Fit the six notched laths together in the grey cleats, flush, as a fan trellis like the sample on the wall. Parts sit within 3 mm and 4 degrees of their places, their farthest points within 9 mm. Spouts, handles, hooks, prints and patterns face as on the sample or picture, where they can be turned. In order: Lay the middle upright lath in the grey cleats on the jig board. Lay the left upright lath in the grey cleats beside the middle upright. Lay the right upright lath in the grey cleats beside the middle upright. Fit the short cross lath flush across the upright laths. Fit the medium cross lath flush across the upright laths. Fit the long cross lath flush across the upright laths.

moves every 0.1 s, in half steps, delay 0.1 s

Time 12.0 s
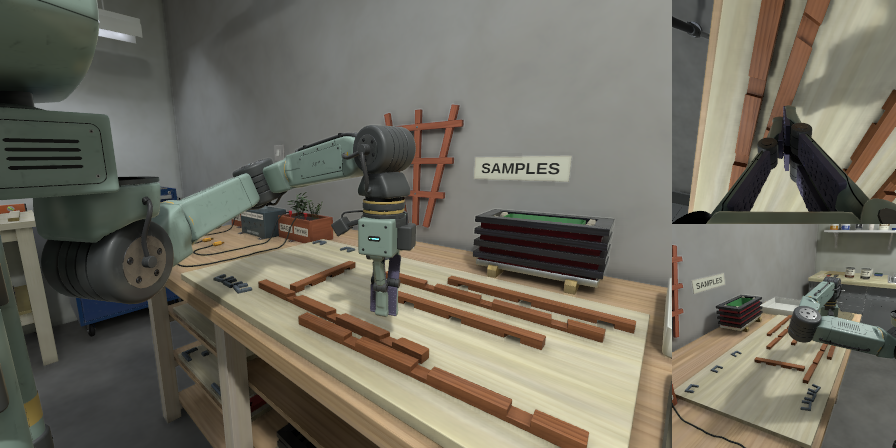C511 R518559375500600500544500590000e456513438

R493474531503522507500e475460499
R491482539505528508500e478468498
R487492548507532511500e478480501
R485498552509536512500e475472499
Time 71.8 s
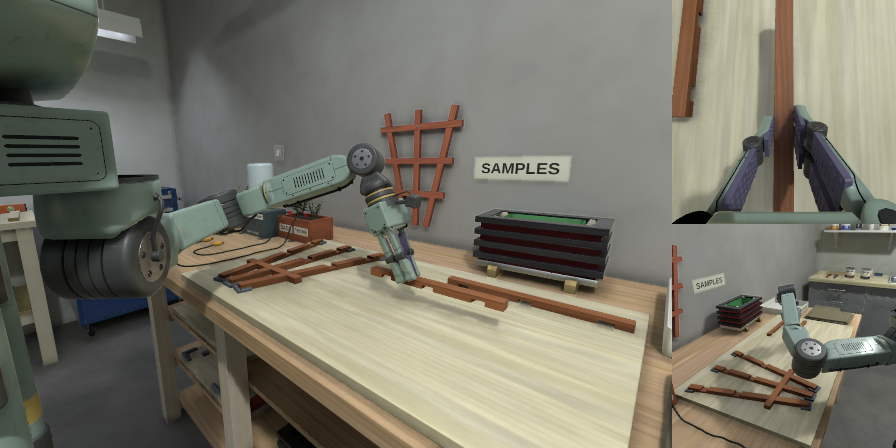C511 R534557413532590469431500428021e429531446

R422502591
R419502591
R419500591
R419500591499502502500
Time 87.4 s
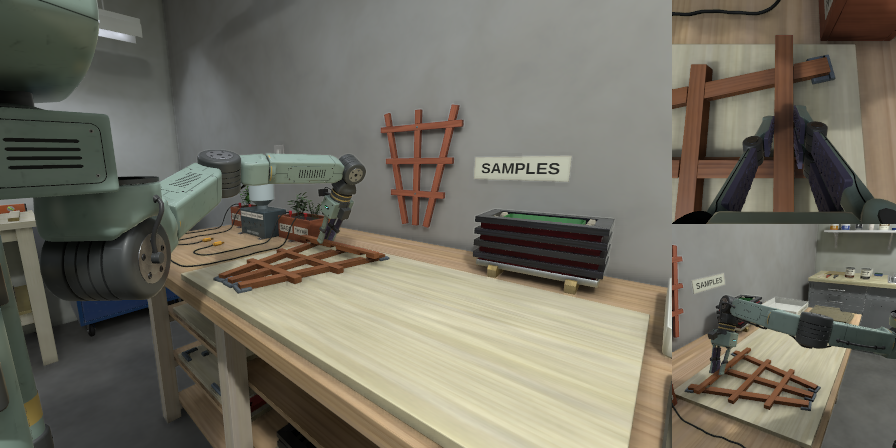C511 R489562509467588533571500571021e432507442

R503504499
R503508502
R503512502
R502514501
R501516498
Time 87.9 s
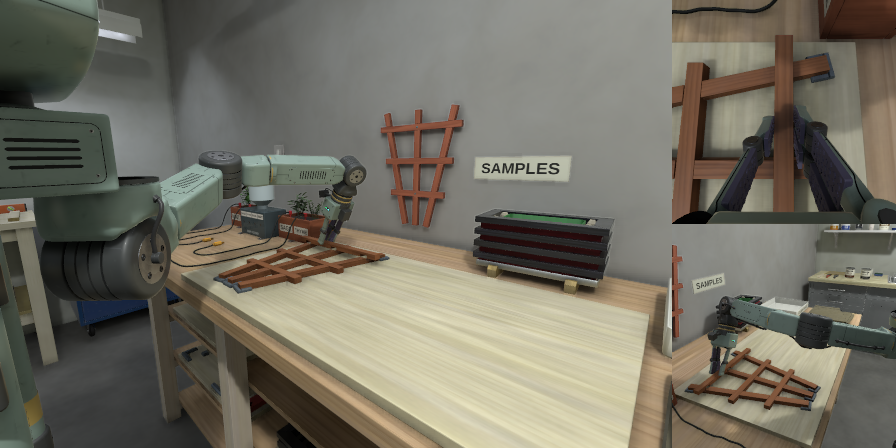C511 R490563510467588533571501571021e433508443

R501518498
R501528498
R501534498498500499500
R501534498500500500500
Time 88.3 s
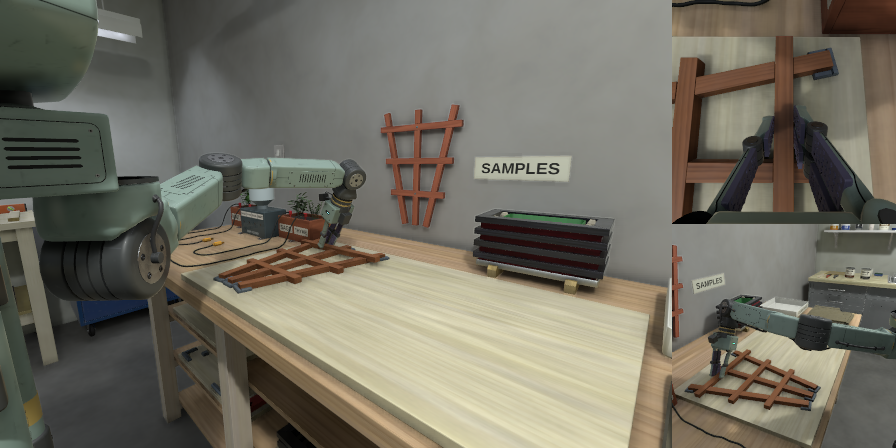C511 R490566510467589532571500571021e433510443

R500536500
R502522501
R502506501
R501502498
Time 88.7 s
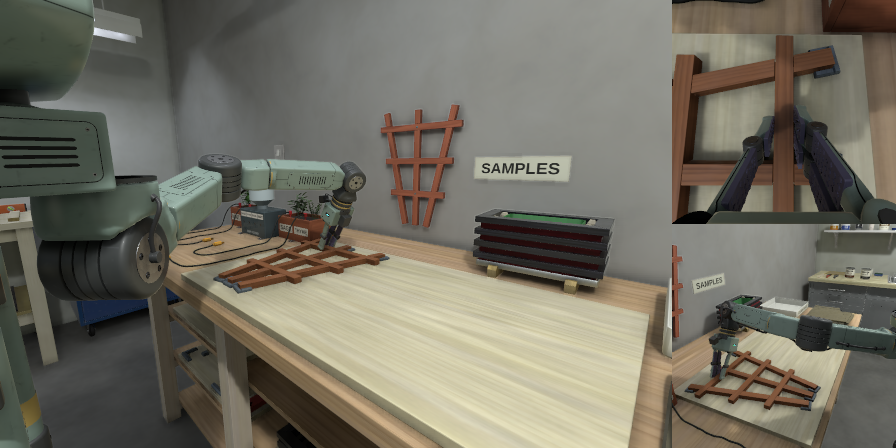C511 R490567509467588533571500571021e433510443

hold
hold
hold
R502502501498500499516
hold
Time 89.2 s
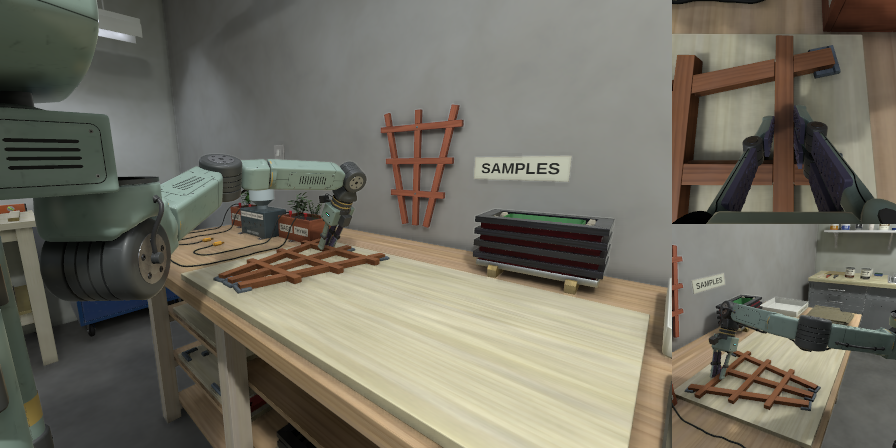C511 R490567509467588533571500571021e433510443

hold
hold
hold
hold
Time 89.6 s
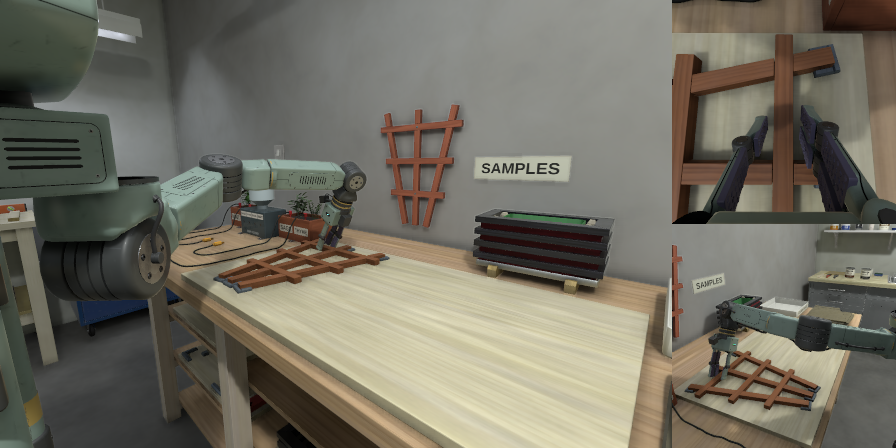C511 R490567509467589533571500571037e433510443

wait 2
R500480500
R499456497
R496432488
R488426477
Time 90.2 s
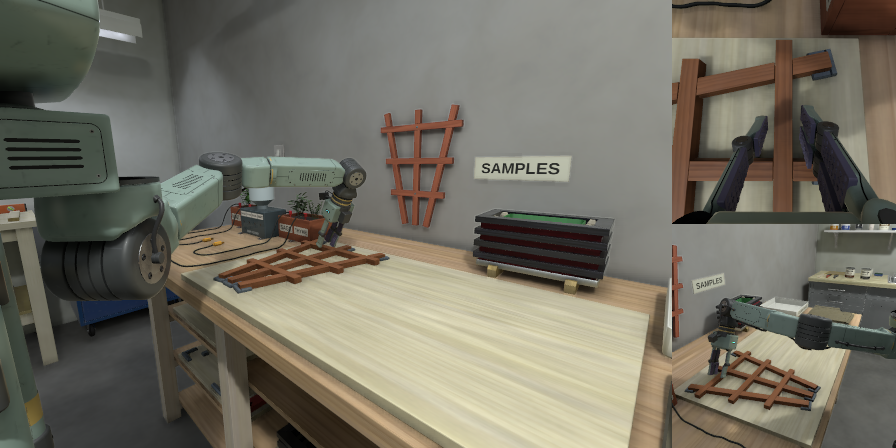C511 R490563509467589532571500571037e433508443

R484420465
R479426457
R481442458
R486462466
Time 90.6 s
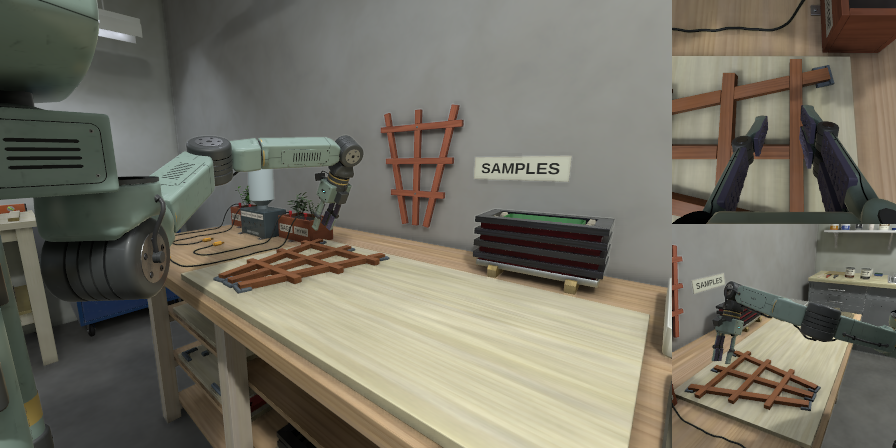C511 R487548503467589533571500571037e428499440

R492480479
hold
hold
hold
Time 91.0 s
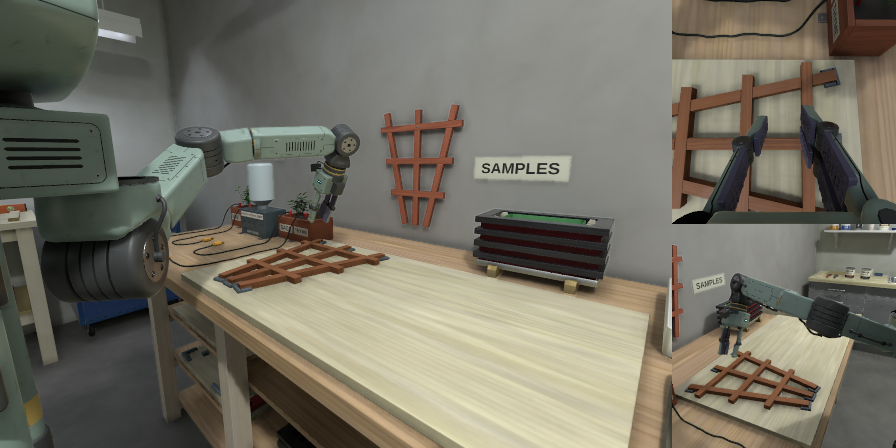C511 R485542498467589533571500571037e424495438

hold
hold
hold
hold
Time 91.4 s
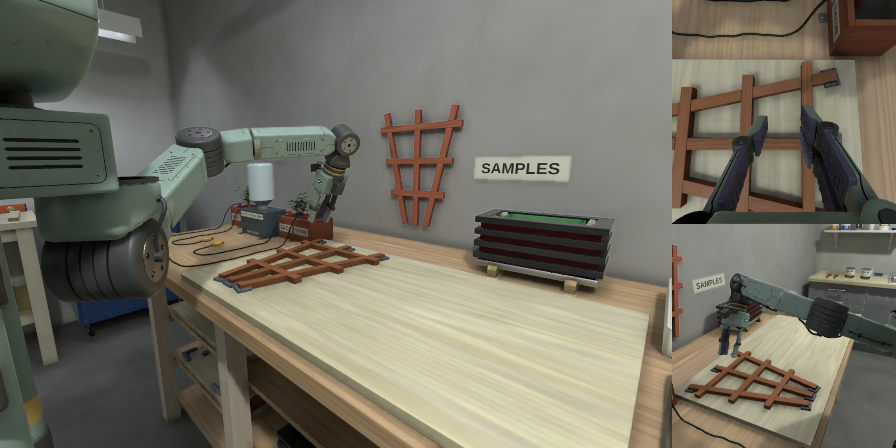C511 R485542498467589532571500571037e424495438

hold
hold
hold
hold
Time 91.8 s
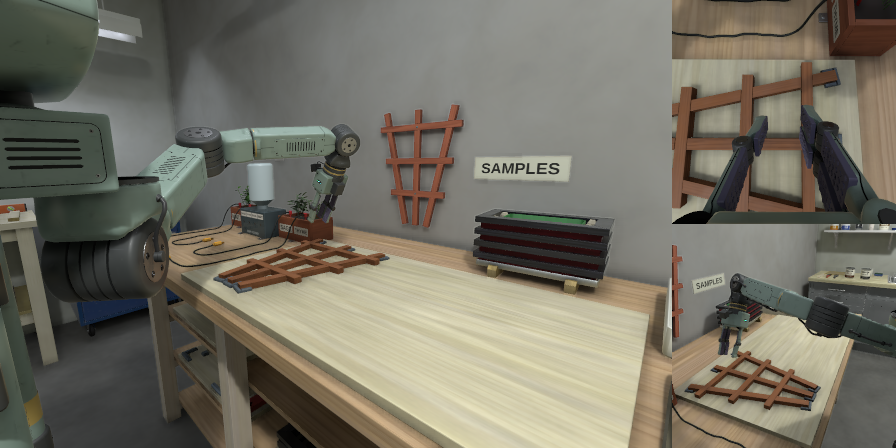C511 R485542498467589532571500571037e424495438

done
